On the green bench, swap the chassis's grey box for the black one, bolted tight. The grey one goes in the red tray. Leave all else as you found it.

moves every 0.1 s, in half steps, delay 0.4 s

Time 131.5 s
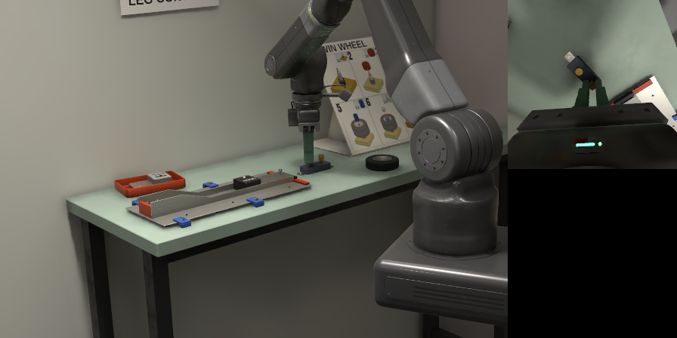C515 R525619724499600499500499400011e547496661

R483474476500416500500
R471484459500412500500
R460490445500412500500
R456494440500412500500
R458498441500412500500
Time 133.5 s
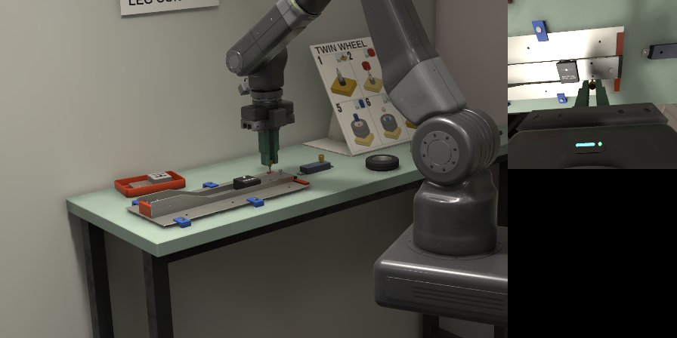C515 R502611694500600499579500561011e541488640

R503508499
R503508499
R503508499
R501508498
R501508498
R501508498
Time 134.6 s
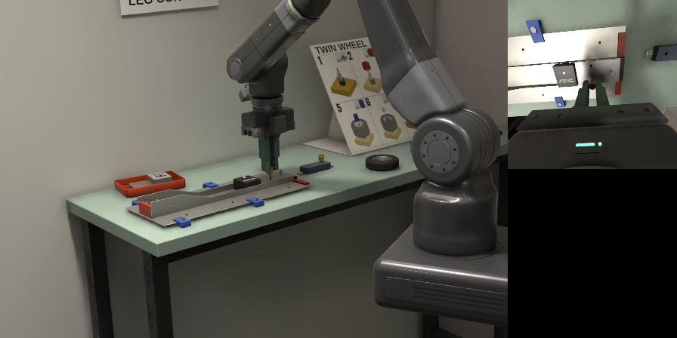C515 R502615694500600499579500561011e540490642

R501506498
R501506498
hold
R503502499
hold
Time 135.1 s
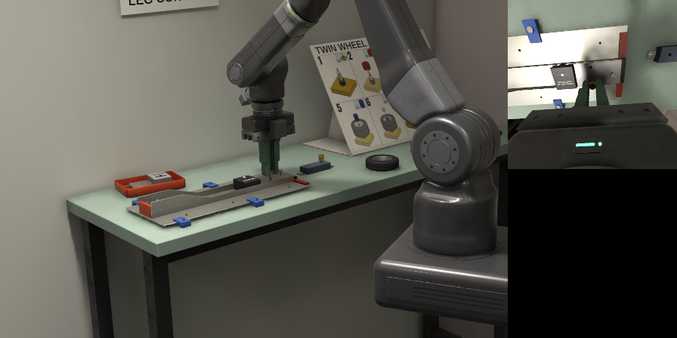C515 R502618694500600500579500561011e538491643

hold
R503502499500516500500
R503504499500536500500
R501504498500564500500
R501504498500590500500
R501504498500602500500
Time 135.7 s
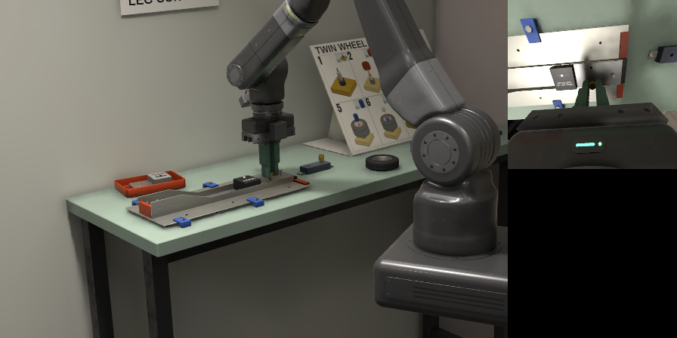C515 R502618694500600499579500561011e538491643

R503504499500604500500
R503504499500604500500
R503504499500604500500
R501504498500604500500
R501504498500604500500
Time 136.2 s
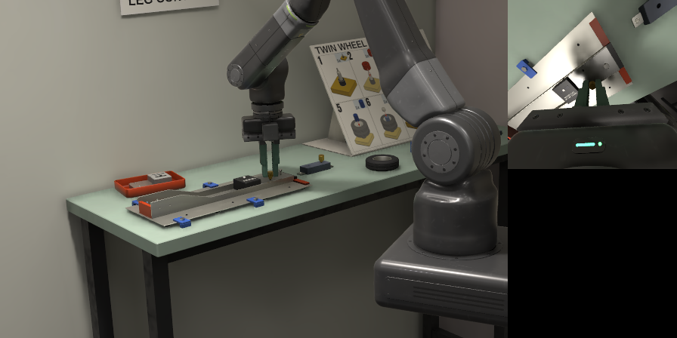C515 R502618694500600500600500501011e538491643

R501504498500604500500
R501504498500604500500
R501504498500604500500
R501504498500604500500
R501504498500604500500
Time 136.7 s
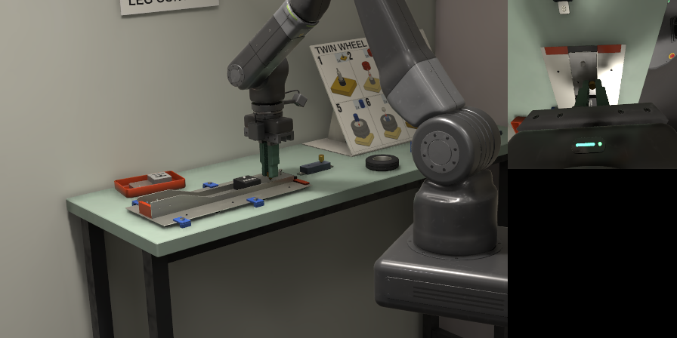C515 R502618694499600500557500418011e538491643

R501504498500604500500
R501504498500604500500
R501504498500604500500
R501504498500604500500
R501504498500604500500
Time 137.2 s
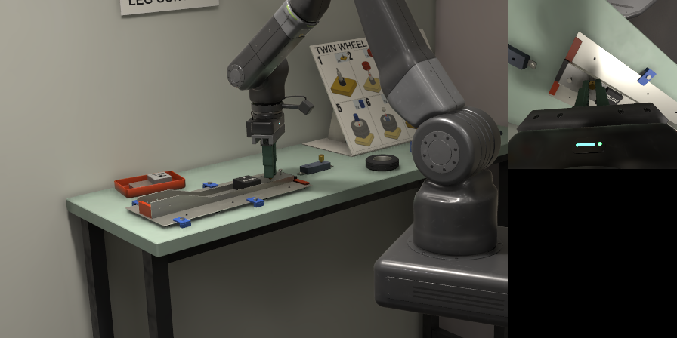C515 R502618694500600500465500406011e538491643

R501504498500604500500
R501504498500604500500
R501504498500604500500
R501504498500606500500
R501504498500606500500
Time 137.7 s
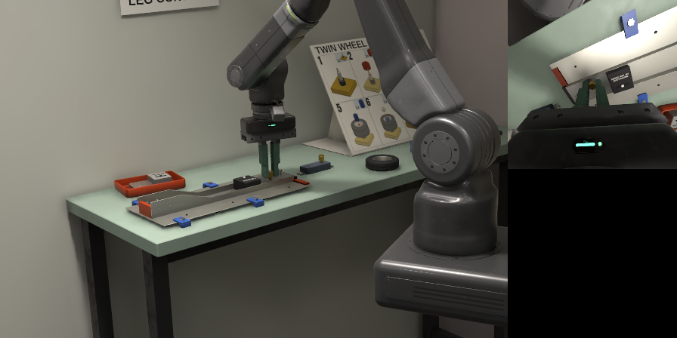C515 R502618694500600500403500476011e538491643

R501504498500604500500
R501504498500604500500
R501504498500604500500
R501504498500604500500
R501504498500602500500
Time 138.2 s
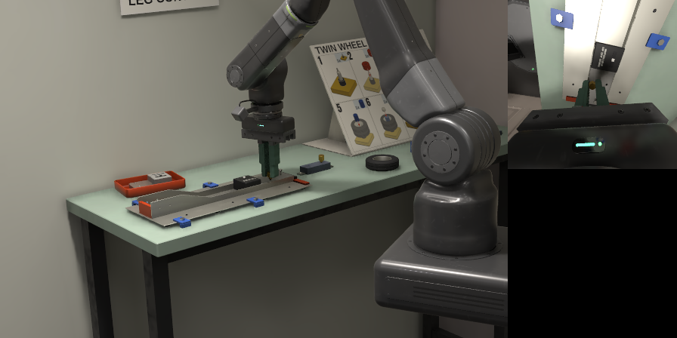C515 R502618694501600500426500567011e538491643

R501504498500588500500
R501504498500570500510
R501504498500542500508
R501504498500520500500
hold
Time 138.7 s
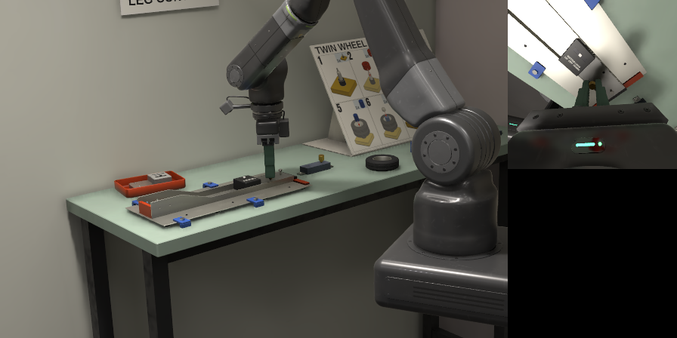C515 R502618694500600500513500599011e538491643

hold
hold
hold
hold
hold
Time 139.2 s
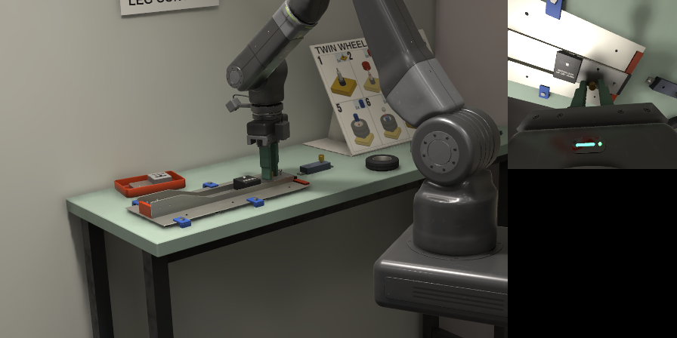C515 R502619694500600499546500589021e537492643

R501498498500456500500
R501498498500412500500
R501498498500396500500
R501498498500394500500
R503498499500394500500
R503498499499396502500
R501498498499396502500
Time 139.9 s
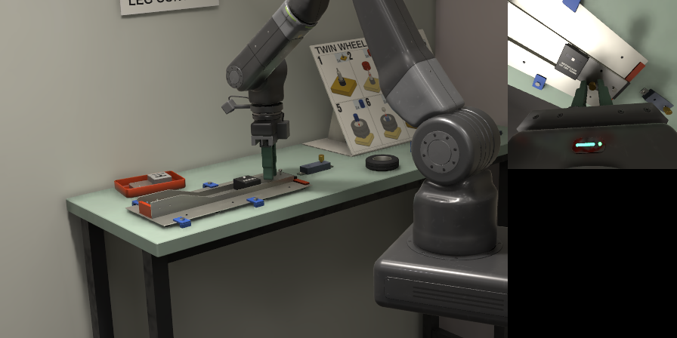C515 R502619694501600500516500599019e537492643

R501498498500394500500
R501498498500394500500
R501498498500394500500
R503498499502394501500
R504498497500394500500
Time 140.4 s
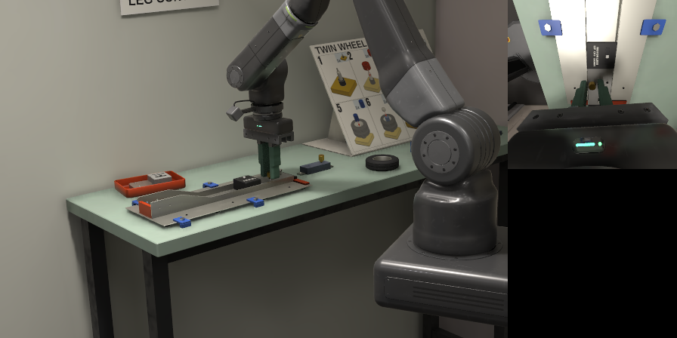C515 R502619694500600500426500567019e538491643

R502498496500394500500
R501500498500394500500
R501498498500396500500
R501498498500396500500
R501498498500394500500
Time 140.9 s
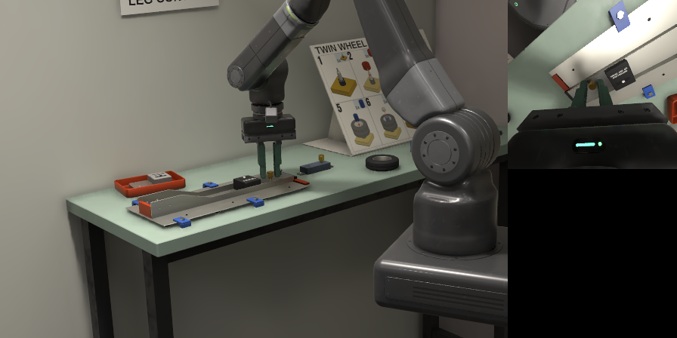C515 R502619694500600500403500474019e538491643

R503498499500394500500
R503498499500394500500
R501498498500394500500
R501498498500394500500
R501498498500396500500
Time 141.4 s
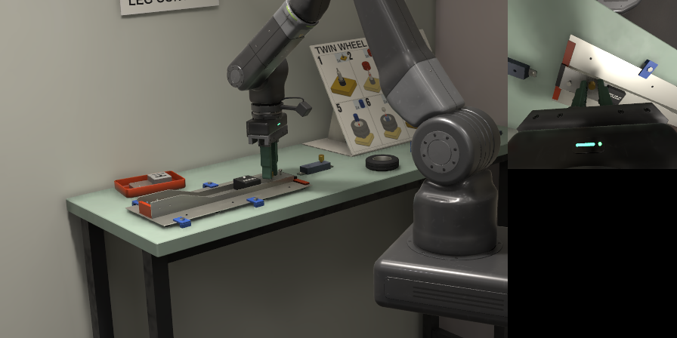C515 R502619694500600500469500405019e538491643

R501498498502396501500
R501498498502394501500
R501498498500394500500
R501498498500394500500
R503500499500394500500
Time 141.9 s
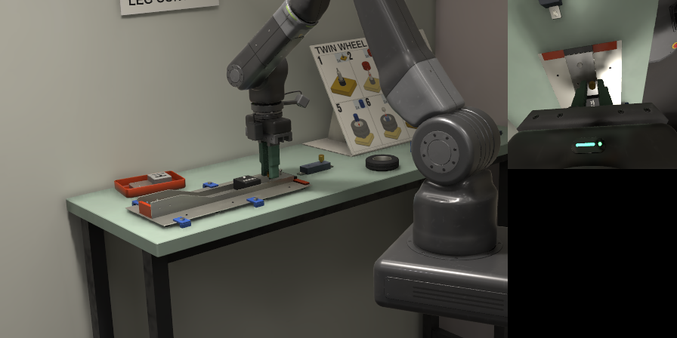C515 R502618694500600499563499422019e538491643

R503498499500398500500
R501498498500412500500
R501498498500432500481
R501498498500458500500
R501498498500482500500
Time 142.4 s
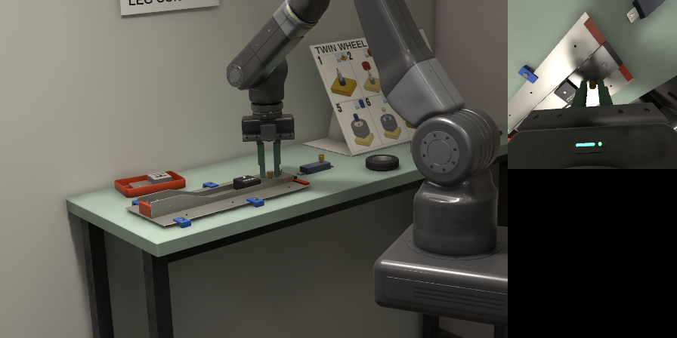C515 R502618694500600500599500511019e538491643

R501498498500494500500
hold
R503500499
hold
hold
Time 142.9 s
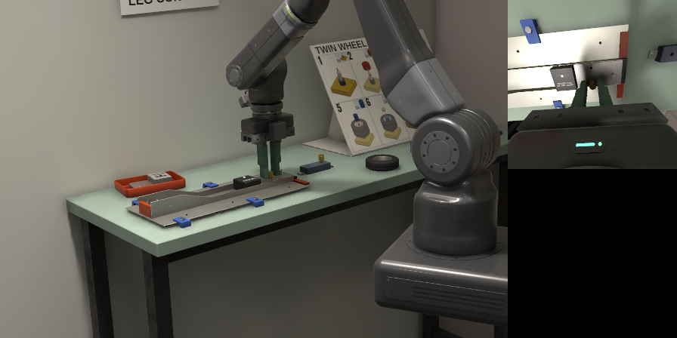C515 R502618694501600500580500560019e538491643

hold
hold
R502500496500544500500
R502500496500590500500
R502500496500606500500
R502500496500606500500
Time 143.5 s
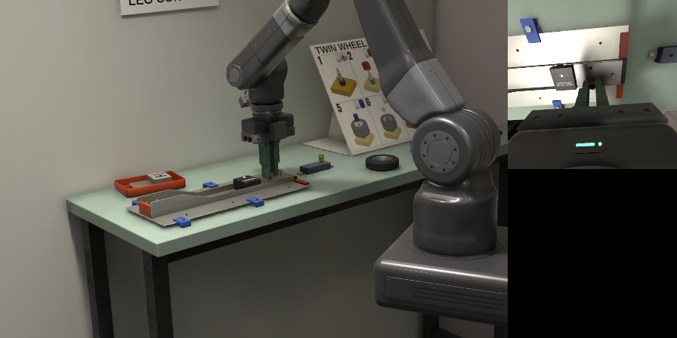C515 R502618694501600500579500561011e538491643

R501500498500606500500
R501500498500606500500
R501500498500606500500
R501500498500604500500
R501500498500604500500
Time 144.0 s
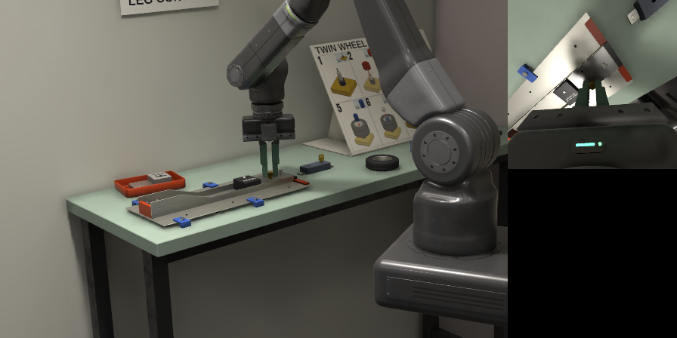C515 R502618694500600500600500493011e538491643

R501500498500606500500
R501500498500606500500
R501500498500606500500
R501500498500606500500
R501500498500606500500
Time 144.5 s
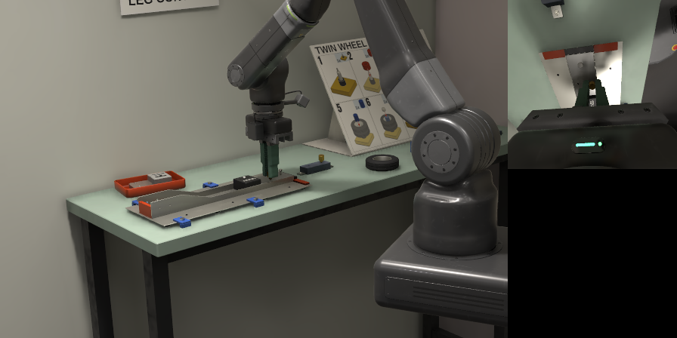C515 R502618694500600500549500413011e538491643

R501500498500606500500
R501500498500606500500
R501500498500604500500
R501500498500604500500
R501500498500606500500
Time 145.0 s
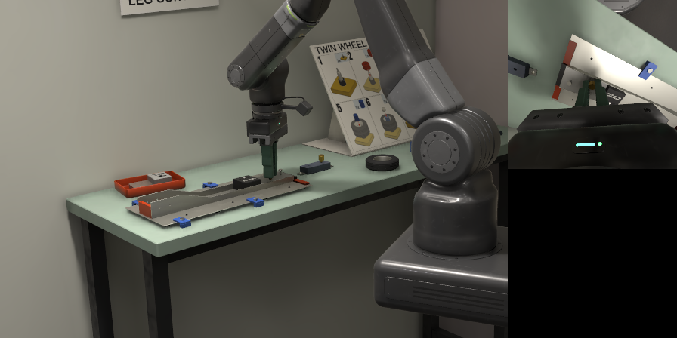C515 R502618694500600500453500412011e538491643

R501500498500606500500
R501500498500606500500
R501500498500606500500
R501500498500606500500
R501500498500606500500
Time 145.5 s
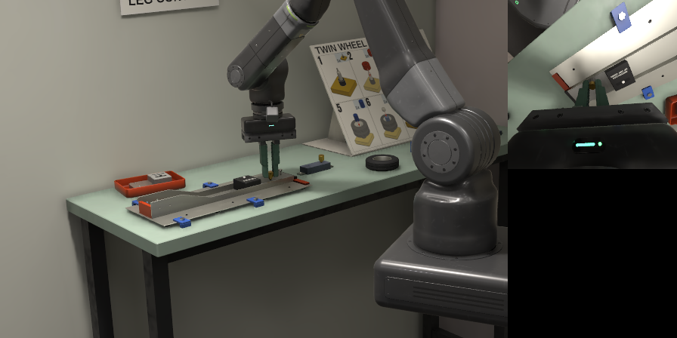C515 R502618694500600500400500491011e538491643

R501500498500606500500
R501500498500604500500
R501500498500604500500
R501500498500604500500
R501500498500588500500
